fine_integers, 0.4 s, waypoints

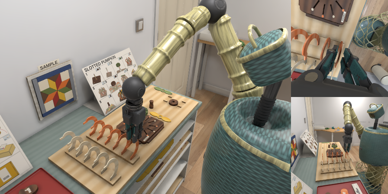R 469 175 158, 0 1 -100, -100 0 0, 19. Camera 38 721 803, 48 -69 -54, -82 -58 2
46889,17490,15789,-22150,22201,40,1944

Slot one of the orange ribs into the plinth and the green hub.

46889,17484,12389,-22086,22274,33,1942
